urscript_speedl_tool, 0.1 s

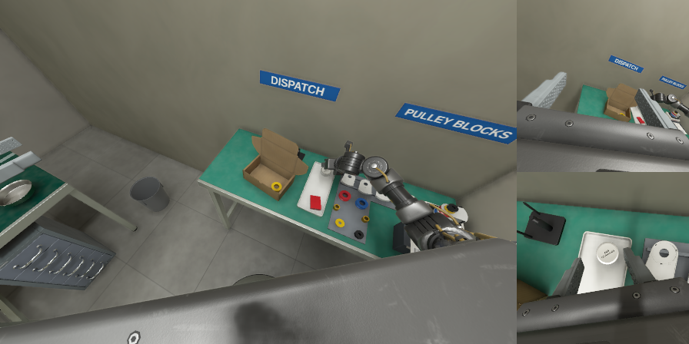R 347 683 535, 4 80 59, 100 0 -7, 64. L -475 266 245, 50 7 86, 86 -16 -49, 110. Base. Head -9 54. Camera 783, 0 81 59, 100 0 0

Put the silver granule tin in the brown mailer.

speedl(in_tool([0.000, 0.007, 0.027, -0.01, 0.01, 0.02]), a=5) # right
rq_move(107) # right
speedl(in_tool([0.000, 0.000, 0.000, 0.00, 0.00, 0.00]), a=5) # left
rq_move(0) # left
set_base([0.000, 0.000, 0.00])
set_head([0.00, 0.00])
